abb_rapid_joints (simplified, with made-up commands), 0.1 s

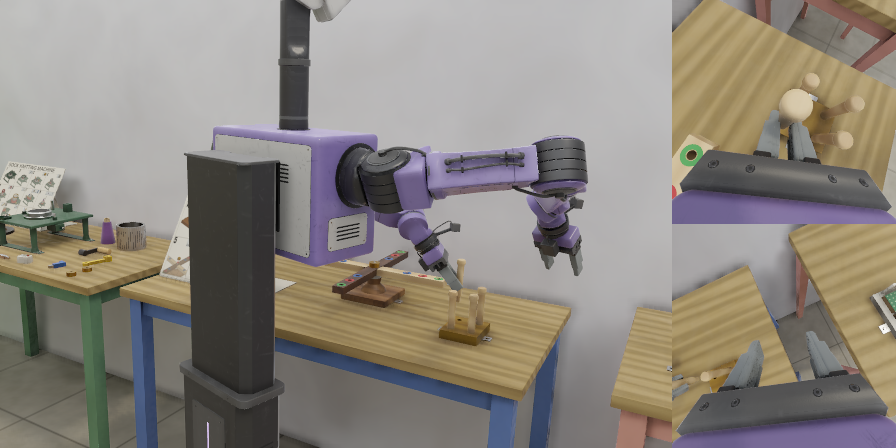R joints 115 64 48 102 57 49 36, 612 -351 226, 57 1 -82, 1 -100 0, 61. L joints 75 17 79 80 60 40 3, 572 -80 118, 33 -52 -78, -84 -54 0, 16. Torso joints 833. Base. Camera -805 -974 636, 69 69 -22, 71 -71 3
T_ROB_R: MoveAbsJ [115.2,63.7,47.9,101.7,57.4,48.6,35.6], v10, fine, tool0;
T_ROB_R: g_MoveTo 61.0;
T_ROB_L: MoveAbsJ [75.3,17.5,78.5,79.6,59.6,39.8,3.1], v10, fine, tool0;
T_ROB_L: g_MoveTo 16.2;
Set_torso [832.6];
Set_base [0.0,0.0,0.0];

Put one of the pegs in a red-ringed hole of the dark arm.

T_ROB_R: MoveAbsJ [115.2,63.6,47.9,101.7,57.4,48.6,35.7], v10, fine, tool0;
T_ROB_L: MoveAbsJ [78.6,24.9,79.5,85.3,55.0,43.5,11.5], v300, fine, tool0;
T_ROB_L: g_MoveTo 0.0;
Set_base [0.1,0.0,0.0];
